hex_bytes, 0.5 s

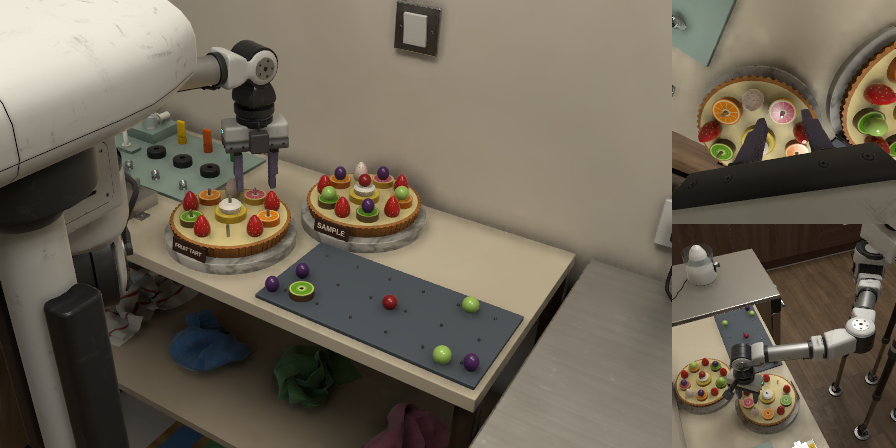R -128 644 1223, -1 100 0, 96 1 29, 48. Base. Camera 729, 1 51 86, 100 -3 0

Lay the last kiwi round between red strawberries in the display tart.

31F8566CB7F37F56C490C800800800
